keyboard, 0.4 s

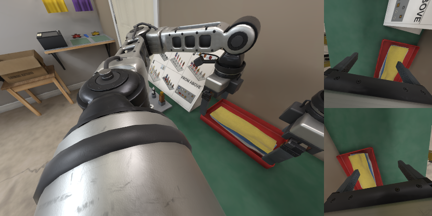R 304 265 135, 9 99 6, -80 10 -60, 110. L 187 266 292, 8 99 6, 80 -10 59, 110. Base. Head 70 45. Camera 416, 0 71 71, 100 0 0

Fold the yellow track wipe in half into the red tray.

esc
